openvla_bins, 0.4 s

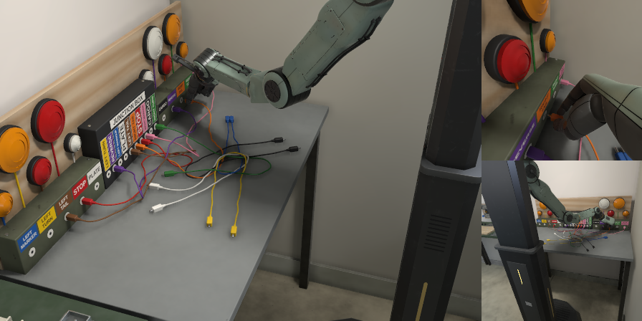R -169 -214 1883, -43 66 62, 36 -51 79, 0, tips 20 43 148, 21 70 150, 8 54 76, -14 51 67. Base. Camera 880, -1 -84 -54

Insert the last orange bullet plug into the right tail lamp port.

121 128 130 128 122 124 0 128 128 128 128 128 128 128 128 128 128 128 128 128 128 128
